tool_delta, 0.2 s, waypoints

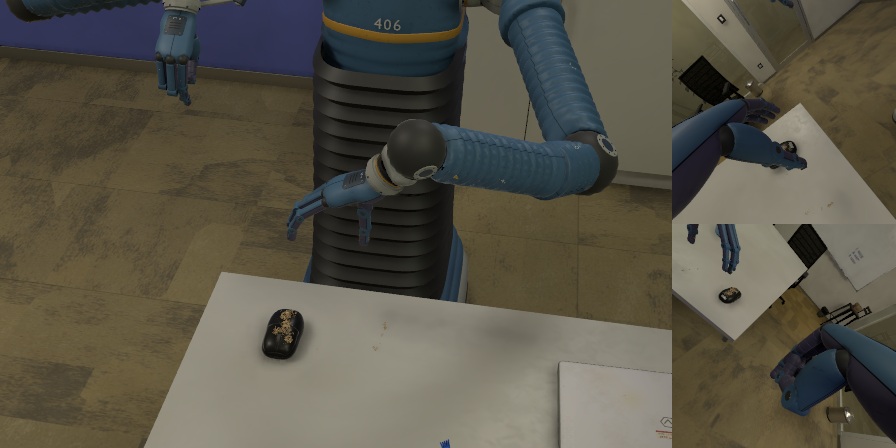R -252 942 1664, 0 100 0, -19 0 -98, 0, tips 22 47 90, 15 42 142, 6 34 81, -9 31 71. L 38 1036 1392, 2 99 16, 98 1 -19, 99, tips 15 -21 148, 24 -133 133, 5 -137 139, -13 -133 132. Camera 1203, 1 59 81, 100 -1 0

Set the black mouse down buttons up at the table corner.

done
